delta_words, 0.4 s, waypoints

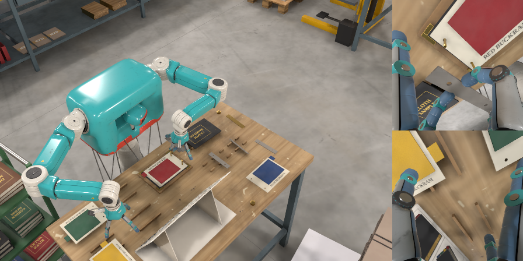R -376 1389 879, -4 100 5, 49 -3 87, 126, tips 0 -73 123, 92 0 112, 0 72 123, -96 0 108. L -141 1393 1282, -13 98 13, -72 0 -70, 18, tips 0 16 111, 85 0 117, 0 -15 111, -85 0 117. Base. Camera 1494, -3 71 71, 100 4 0

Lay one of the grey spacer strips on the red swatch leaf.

R left 15 down 13 near 125 cw 16 tipleft 3 close 1t500500500i504500496m500499500r500500501 L right 1 down 5 near 4 tipaway 0 close 15t500497498i501500500m500505497r499500500 B500500500
